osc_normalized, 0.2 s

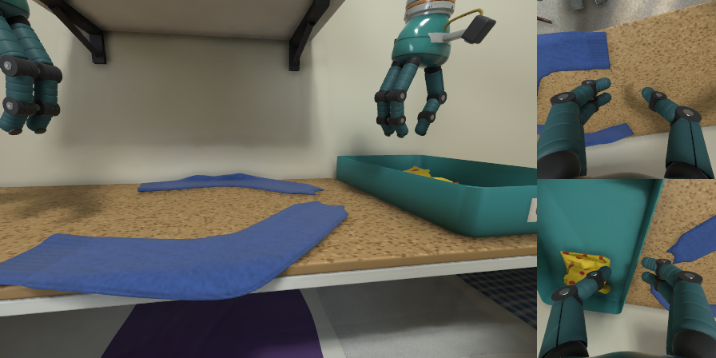R 531 -292 908, 9 0 -100, -26 97 -3, 42, tips 0 -30 146, 12 28 146, -12 29 146. L 466 220 914, 4 0 -100, 27 96 1, 42, tips 0 30 146, 12 -29 147, -12 -29 147. Base. Camera 180 -14 898, 97 -14 -19, -15 -99 0

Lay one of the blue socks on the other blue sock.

[-0.059, 0.201, -0.040, -0.019, -0.045, 0.205, 0.33, 0.000, 0.000, 0.000, 0.000, 0.000, 0.000, 0.000, 0.000, 0.000, 0.061, -0.059, -0.035, 0.009, -0.026, -0.204, 0.34, 0.000, 0.000, 0.000, 0.000, 0.000, 0.000, 0.000, 0.000, 0.000, 0.000, 0.000, 0.000]
